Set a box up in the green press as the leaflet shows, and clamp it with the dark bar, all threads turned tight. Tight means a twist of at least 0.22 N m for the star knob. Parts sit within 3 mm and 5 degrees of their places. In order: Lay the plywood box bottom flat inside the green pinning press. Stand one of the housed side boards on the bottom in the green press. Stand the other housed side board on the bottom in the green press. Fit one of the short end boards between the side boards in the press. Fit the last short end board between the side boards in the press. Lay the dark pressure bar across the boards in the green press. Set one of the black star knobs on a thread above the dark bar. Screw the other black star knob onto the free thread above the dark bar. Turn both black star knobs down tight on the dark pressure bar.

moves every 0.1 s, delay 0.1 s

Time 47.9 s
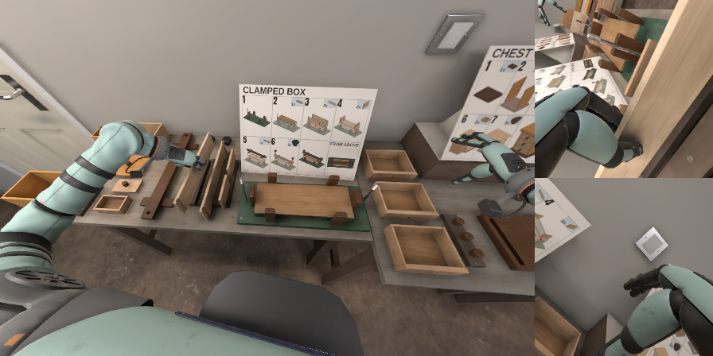C554 R612585320504582557506442582081t513490603i518589604m503590605e629579206 L441611342503593538400500509004t513472604i519456606m504455605e380585270 E512548

L523457474500508499500
L525460473499509499500
L530463474499512499500
L536468476500514499500t502486495e510485527
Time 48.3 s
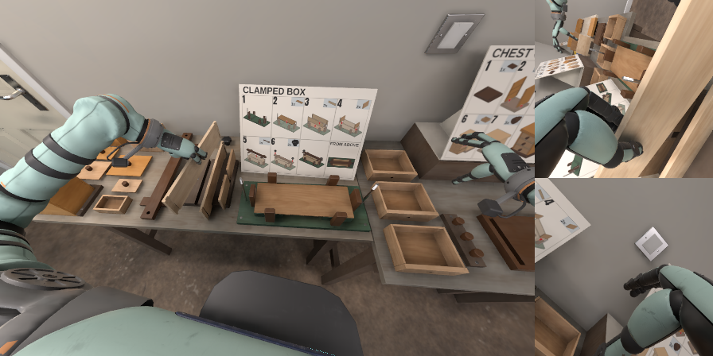C554 R612585320504582558506442581081t513490603i518589604m503590605e629579206 L453590331508593537403500522004t513472604i519456606m504455605e377570277 E512548

L541477482500516500500e518494535
L545486487499518500500e527501541
L547495492499520499500
L547502496500520499500
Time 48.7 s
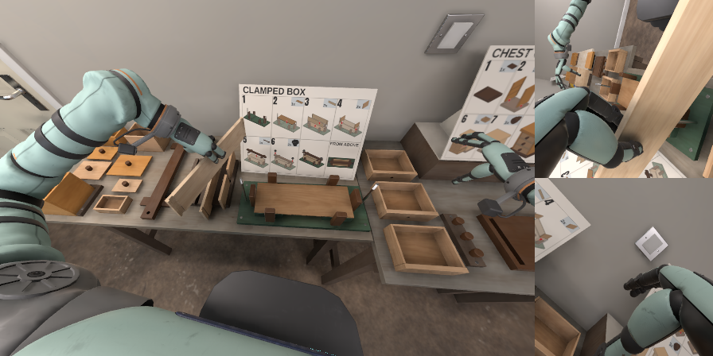C554 R612585320504582557506442582081t513490603i518589604m503590605e629579206 L471583324517593533411499546004t513472604i519456606m504455605e388570294 E512548

L547506499500519499500
L546509501500519499500
L546510501500519499500
L546510501501519499500
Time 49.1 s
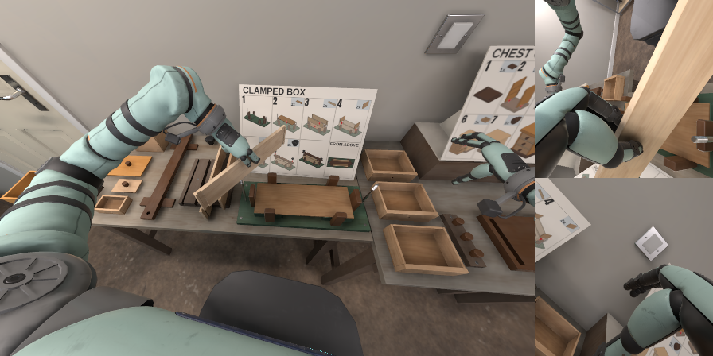C554 R612585320504582557506442582081t513490603i518589604m503590605e629579206 L492586323526593526428500569004t513472604i519456606m504455605e407575308 E512548

L545509502501519499500e551511520
L542509502500519499500
L538509502500519499500
L533509503501519499500
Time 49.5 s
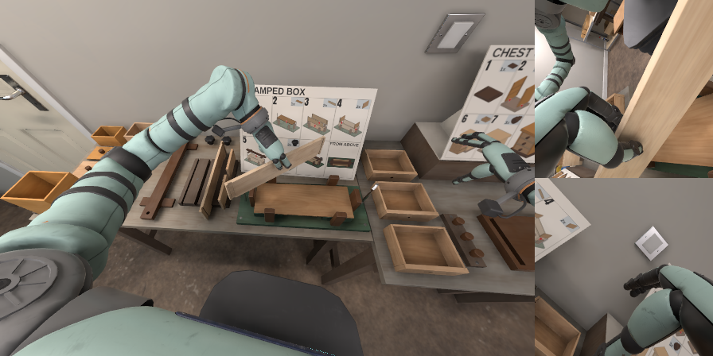C554 R612585319504582557506442582081t513490603i518589604m503590605e628579206 L511591324533593517451501587004t513472604i519456606m504455605e428577315 E512548

L527508503501519499500
L521507503501519499500
L515507504501518499500
L509507505501518500500t503486495
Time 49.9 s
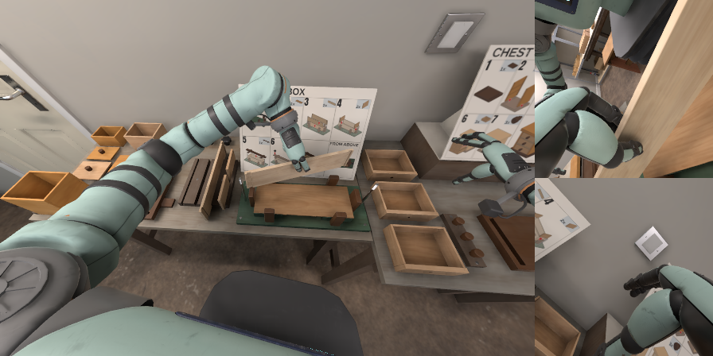C554 R612585319504582557506442582081t513490603i518589604m503590605e628579206 L522595326537593507478501598004t513472604i519456606m504455605e443575317 E512548

L505507505501518500500
L504507505501516500500
L502510503501511500500
L500512501501507500500
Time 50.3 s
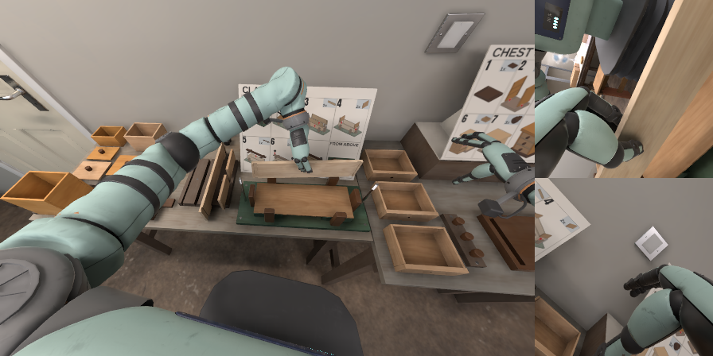C554 R612585319504582557506442582081t513490603i518589604m503590605e628579206 L525599328538593499501501600004t514472604i519456606m504455605e450572318 E512548

L499507500
Lt502486496i498511495
L499499499
hold
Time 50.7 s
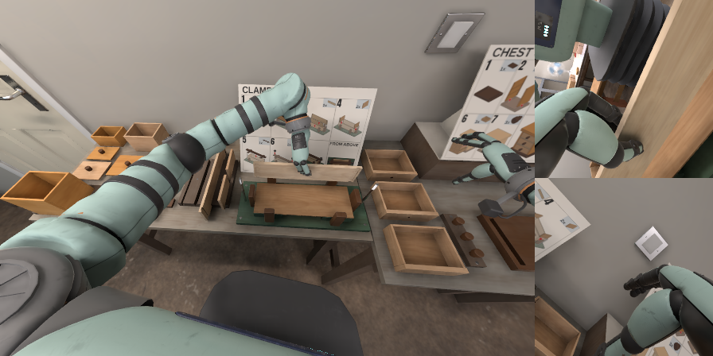C554 R612585319504582557506442581081t513490603i518589604m503590605e628579206 L526602328537593497508500600004t514472604i519456606m504455605e452573318 E512548

L499500499
L499510500499500499500
L499520500499501497500
L499524502
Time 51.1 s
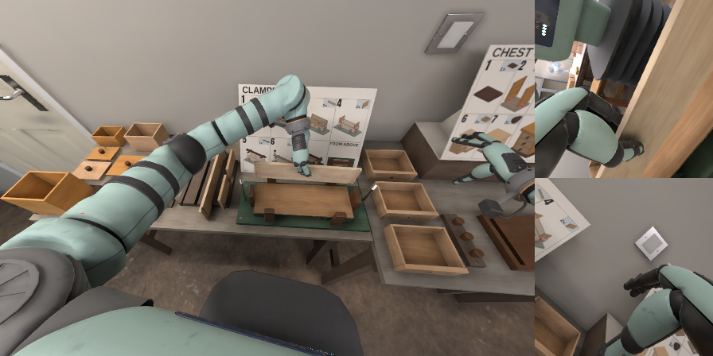C554 R612585319504582558506442581081t513490603i518589604m503590605e628579206 L526605329538593496508501600004t514472604i519456606m504455605e452574317 E512548

L499522505502500499500
L499517505
L499511503502500500500
L499505501
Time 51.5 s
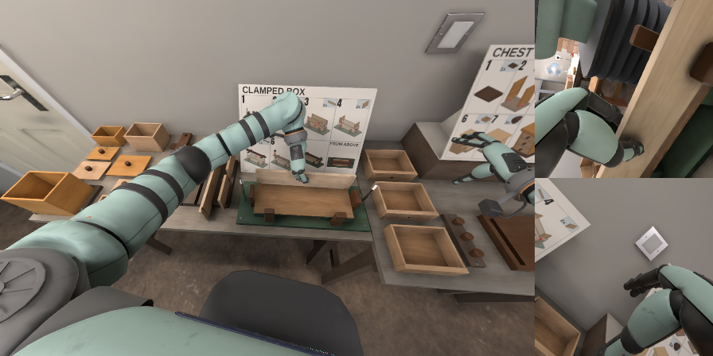C555 R612585319504582557506442582081t513490603i518589604m503590605e628579206 L526615331540592497508500600004t514472604i519456606m504455605e454580315 E512548

hold
hold
hold
Lt501489497i498509497m500503499
Lt500496499i499503499m500501500
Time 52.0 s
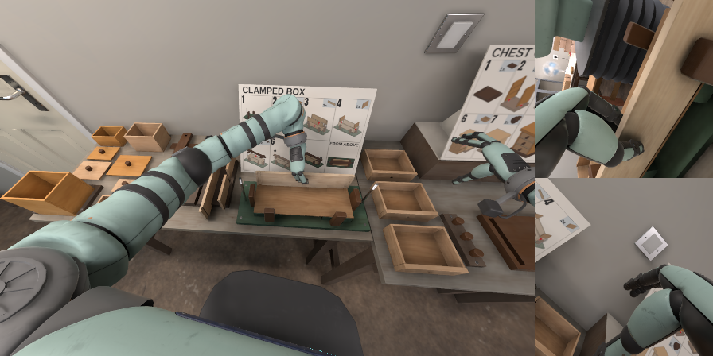C554 R612585320504582558506442581081t513490603i518589604m503590605e628579206 L526616331540592498509499600005t514472605i518455606m503455605e454580314 E512548

Lt500501500i500499500m500499500
Lt500502500
Lt500502500i501499500m500498500
Lt500502500i500498500m500498500
Lt500505500i500493499m500492500
Lt500510500i501482499m500487500
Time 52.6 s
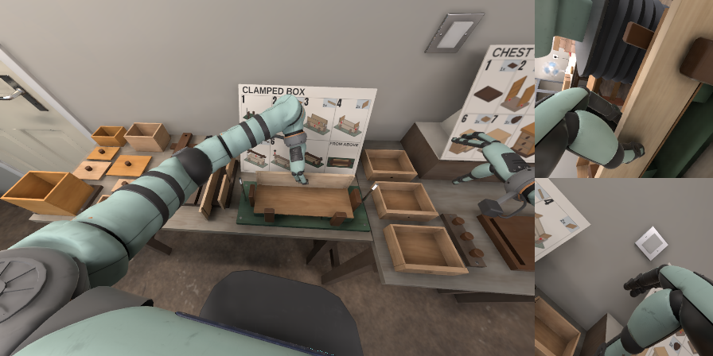C554 R612585320504582557506442581081t513490603i518589604m503590605e628579206 L526616331540592498509499600009t513475605i519453606m503453605e454580314 E512548

Lt500508500i499487499
Lt499504500i499492500
hold
hold
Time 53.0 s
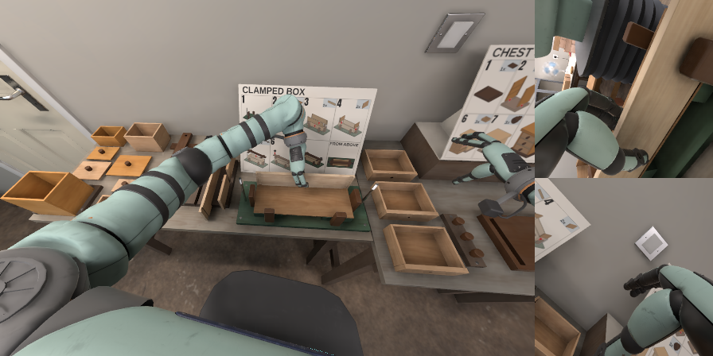C554 R612585319504582558506442581081t513490603i518589604m503590605e628579206 L526616331540592498509499600030t513483605i518439605m503441605e454580314 E512548

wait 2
L498497499
L495490499
L490481500500499500500
L482475502500495500500
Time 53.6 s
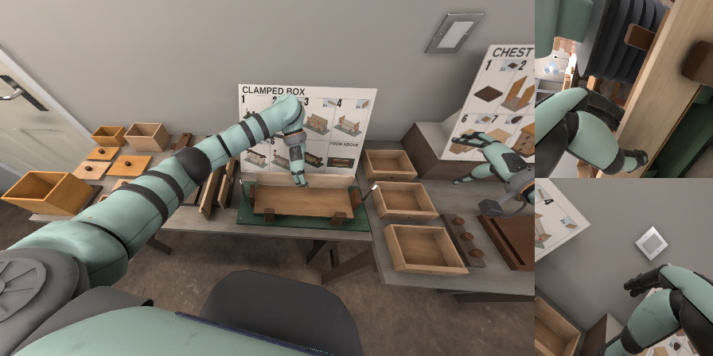C554 R612585319504582558506442581081t513490603i518589604m503590605e628579206 L525614331540592498508499600031t513482605i518439605m503440606e452579315 E512548

L475473503500490500500
L472481504500486500500
L473490505499484500500
L474495506499483500500
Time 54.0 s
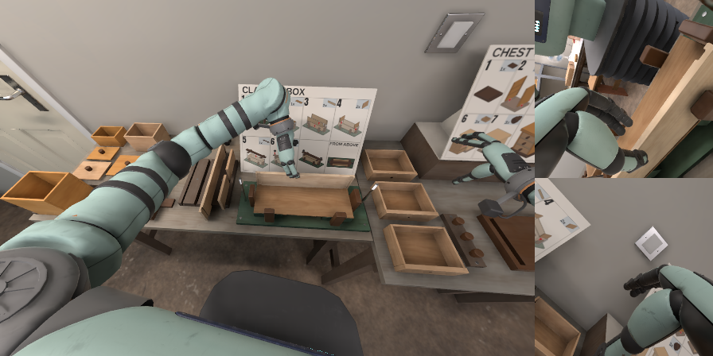C554 R612585319504582558506442581081t513490603i518589604m503590605e628579206 L516605333539592504494498600031t513482605i518439605m503440606e441577316 E512548

L474495506499482500500e471509492
L474495506499482500500
L474495505499483500500
L474495505500483500500
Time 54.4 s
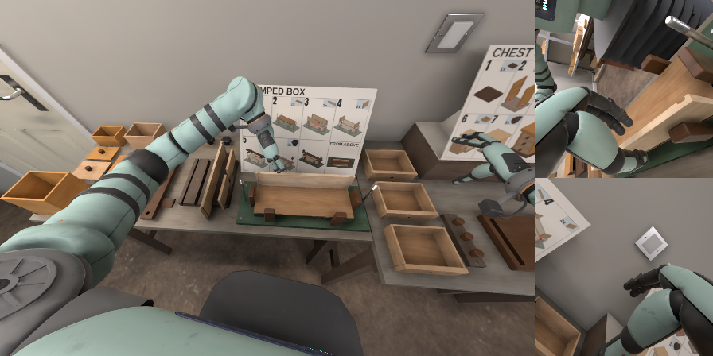C554 R612585319504582558506442581081t513490603i518589604m503590605e628579206 L505603336537592514467499595031t513482605i518439605m503440606e427581313 E512548

L474496505500482500500
L474496504499482500500
L473497504499483500500
L473497503500483500500
